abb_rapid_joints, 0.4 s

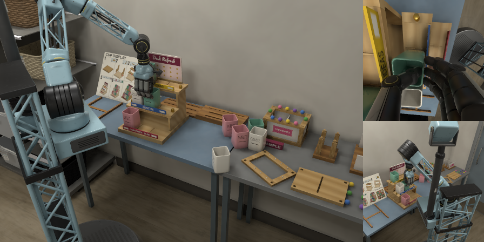R joints -80 44 -69 126 58 50 125, 524 224 222, 3 1 -100, -87 -49 -3, 0, tips 0 -13 175, 30 9 177, 0 8 178, -30 7 178. Torso joints 599. Base. Camera -137 -1249 1020, 43 74 -52, 85 -52 -3
MoveAbsJ [-79.9,43.6,-68.8,126.2,57.6,50.1,124.5], vmax, fine, tool0;
g_MoveTo 0.0;
Set_thumb [0.0,-13.5,175.4];
Set_index [30.3,9.3,177.3];
Set_middle [0.0,8.3,177.7];
Set_ring [-30.3,7.1,177.7];
Set_torso [599.3];
Set_base [0.0,0.0,0.0];

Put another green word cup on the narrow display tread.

MoveAbsJ [-79.9,43.5,-68.8,126.3,57.6,50.0,124.5], vmax, fine, tool0;
g_MoveTo 5.6;
Set_thumb [0.0,-17.9,176.0];
Set_index [30.3,13.9,177.6];
Set_middle [0.0,12.8,178.0];
Set_ring [-30.3,11.8,178.1];
